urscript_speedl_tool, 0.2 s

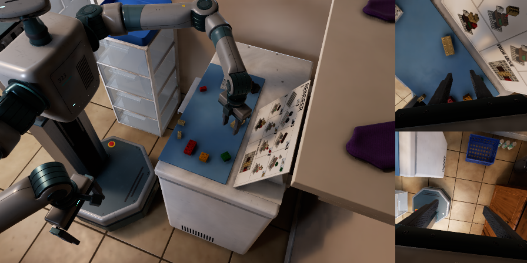R -308 844 251, 0 100 0, -34 0 -94, 128. L 148 971 662, 0 100 1, 62 1 -78, 50. Base. Camera 1927, 1 84 55, 100 -1 0

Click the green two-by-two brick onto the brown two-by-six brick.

speedl(in_tool([0.000, 0.000, 0.000, 0.00, 0.00, 0.00]), a=5) # right
rq_move(0) # right
speedl(in_tool([-0.149, 0.148, 0.058, 0.00, -0.02, 0.34]), a=5) # left
rq_move(155) # left
set_base([0.000, 0.000, 0.00])
